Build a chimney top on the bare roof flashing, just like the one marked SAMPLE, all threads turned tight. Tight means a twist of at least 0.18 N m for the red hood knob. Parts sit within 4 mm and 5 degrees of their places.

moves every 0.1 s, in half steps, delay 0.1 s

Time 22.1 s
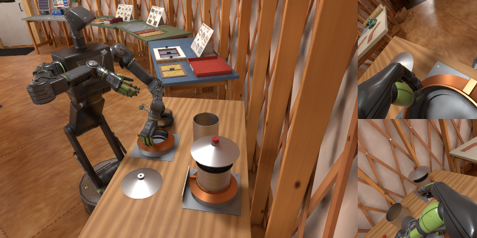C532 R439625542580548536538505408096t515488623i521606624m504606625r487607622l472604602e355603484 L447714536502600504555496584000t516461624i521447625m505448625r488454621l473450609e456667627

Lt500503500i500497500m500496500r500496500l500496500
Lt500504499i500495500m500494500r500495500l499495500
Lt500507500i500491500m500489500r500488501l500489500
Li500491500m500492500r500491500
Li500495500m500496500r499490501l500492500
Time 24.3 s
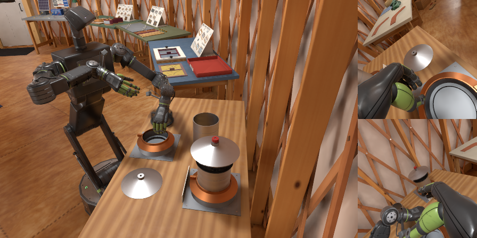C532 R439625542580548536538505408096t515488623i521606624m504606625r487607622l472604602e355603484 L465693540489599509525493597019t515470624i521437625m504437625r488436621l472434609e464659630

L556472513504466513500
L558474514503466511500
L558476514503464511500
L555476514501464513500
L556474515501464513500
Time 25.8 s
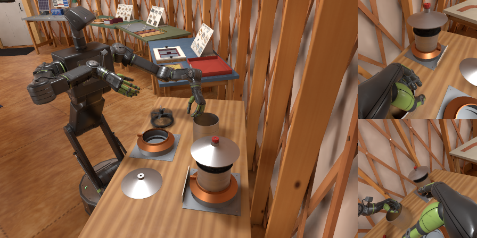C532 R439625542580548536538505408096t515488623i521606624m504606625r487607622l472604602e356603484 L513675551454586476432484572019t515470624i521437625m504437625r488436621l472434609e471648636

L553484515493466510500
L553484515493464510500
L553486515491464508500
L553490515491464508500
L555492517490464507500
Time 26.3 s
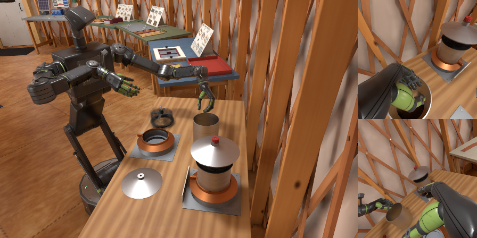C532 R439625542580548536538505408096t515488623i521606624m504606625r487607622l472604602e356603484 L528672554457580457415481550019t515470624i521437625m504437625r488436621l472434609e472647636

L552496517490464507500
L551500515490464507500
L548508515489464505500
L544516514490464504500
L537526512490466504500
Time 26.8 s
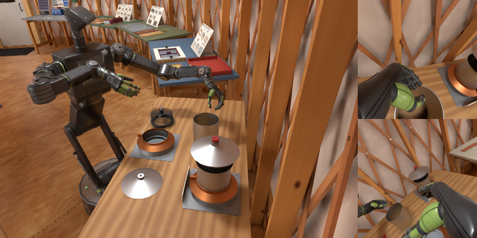C532 R439625542580548536538505408096t515488623i521606624m504606625r487607622l472604602e355603484 L545672558472571435404478518019t515470624i521437625m504437625r488436621l472434609e472647636

L527530508489470503500e493514504
L515526507493476501500
L508518506494484500500
L501506501497492500500
hold
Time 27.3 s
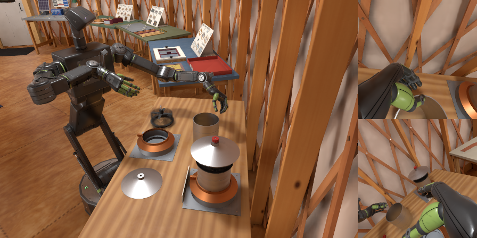C532 R439625543580548536538505408096t515488623i521606624m504606625r487607622l472604602e355603484 L552679559486565425403476498019t515470624i521437625m504437625r488436621l472434609e470650637

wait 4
L496496498
hold
hold
hold
L493510501
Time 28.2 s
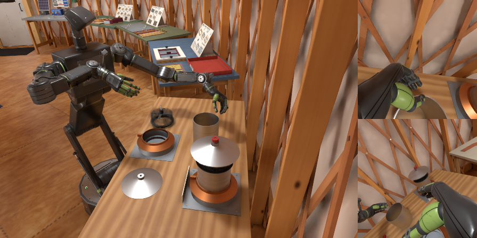C532 R439625542580548536538505408096t515488623i521606624m504606625r487607622l472604602e355603484 L552679559486565426403476497019t515470624i521437625m504437625r488436621l472434609e470650637

L490526501
L490540501
L493548501
L496554501
L497550500
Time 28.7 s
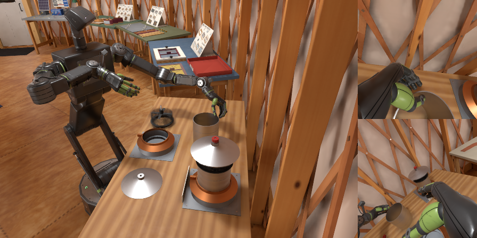C532 R439625543580548536538505408096t515488623i521606624m504606625r487607622l472604602e355603484 L550689559486565425403476498019t515470624i521437625m504437625r488436621l472434609e468654636

L497538500
L496522498
L496508501
hold
hold
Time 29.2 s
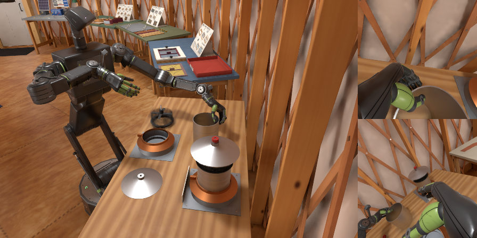C532 R439625542580548536538505408096t515488623i521606624m504606625r487607622l472604602e355603484 L550697559486565425403476498019t515470624i521437625m504437625r488436621l472434609e467655634

Lt500495500i500503500m500504500r500505500l500505500
hold
Li500503500m500504500r500505500l500505500
Lt500496500i500504500m500504500r500505500l500505500
Lt500496500m500504500r500505500l500505500
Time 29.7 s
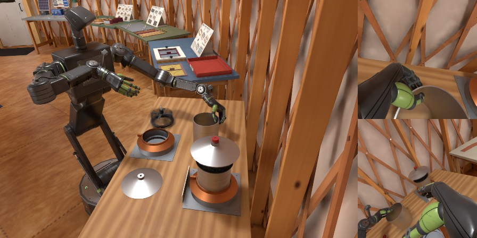C532 R439625542580548536538505408096t515488623i521606624m504606625r487607622l472604602e355603484 L550697559486565426403476498009t515465624i521440625m504441625r488442622l472440609e467655634

Li500504500m500504500r500505500l500506500
Lt500496500i500504500m501500500r500500499l500505500
Lt499496500i500504500r500499500
Lt499501500i500504500
Li500504500
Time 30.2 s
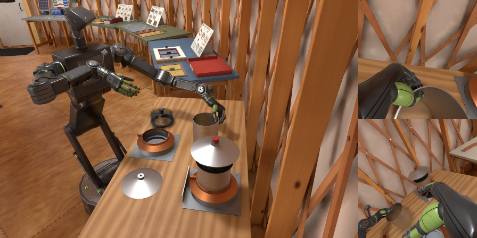C532 R439625543580548536538505408096t515488623i521606624m504606625r487607622l472604602e355603484 L550697559486565426403476498002t515461625i521445625m504442625r487443622l472446609e467655634

Lt502484494i499507497m500504498r500503499
Lt504467485i498514493m500508497r501505498
Lt507458475i498520489m500511495r501506497
L497494500t507461476i499521489
L497490500m501511495l500501500
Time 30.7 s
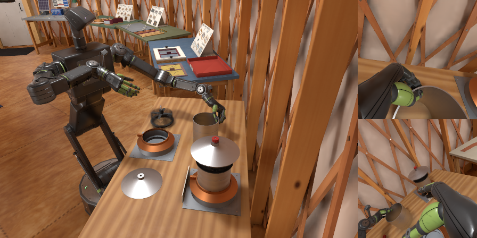C532 R439625542580548536538505408096t515488623i521606624m504606625r487607622l472604602e355603484 L550697559486565426403477498000t514458623i520447625m504444624r488444621l472447609e467656634

L497480500t507462477
L497470500
L497462500m500512494
L496458501
L496464501
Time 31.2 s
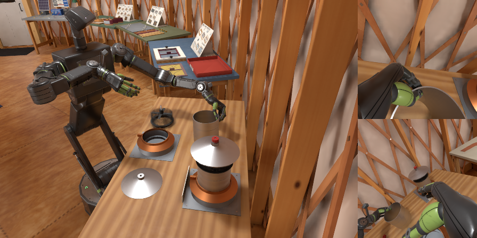C532 R440625543580548536538505408096t515488623i521606624m504606625r487607622l472604602e355603484 L550692559486565426403477497000t514458623i520447625m505444625r488442622l472448609e467655635

L497476500
L497486500
hold
L496496501500500503500
hold
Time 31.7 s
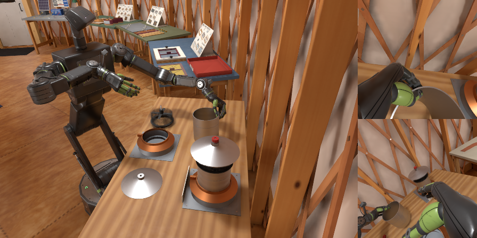C532 R440625542580548536538505408096t515488623i521606624m504606625r487607622l472604602e355603484 L550688559486565426403477497000t514458623i520447625m505444625r488442622l472448609e468654636

L496492501
L492486500
L487478498500502503500
L477470497500504503500
L466462494500508503500t509463477
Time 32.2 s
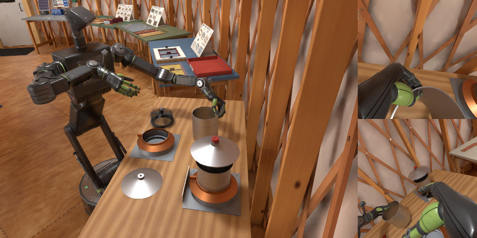C532 R439625542580548536538505408096t515488623i521606624m504606625r487607622l472604602e355603484 L549686559485565426403476498000t514458623i520447625m505444625r488442622l472448609e468654637

L452456490498510504500
L441452490500512506500
L428452486500516506500
L418450484500518506500
L413456484500518506500e497500525
